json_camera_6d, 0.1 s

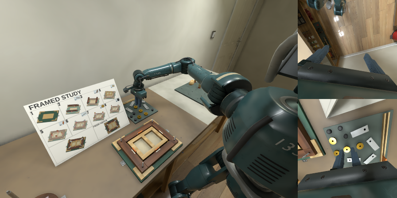R -72 37 901, -5 82 57, -67 -45 59, 21. L 116 370 140, -6 82 57, 21 57 -79, 110. Base. Camera 1432, 6 -82 -57
{"right": {"position": [-0.072, 0.037, 0.901], "rotation": [-0.743, 0.346, -0.573, -0.667, -0.451, 0.593], "gripper": 0.021}, "left": {"position": [0.116, 0.370, 0.140], "rotation": [0.976, -0.068, 0.208, 0.209, 0.572, -0.793], "gripper": 0.110}, "base": [0.000, 0.000, 0.000]}

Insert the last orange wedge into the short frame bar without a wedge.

{"right": {"position": [-0.079, -0.001, 0.952], "rotation": [-0.743, 0.351, -0.570, -0.667, -0.457, 0.588], "gripper": 0.024}, "left": {"position": [0.116, 0.370, 0.140], "rotation": [0.976, -0.068, 0.208, 0.209, 0.572, -0.793], "gripper": 0.110}, "base": [0.000, 0.000, 0.000]}
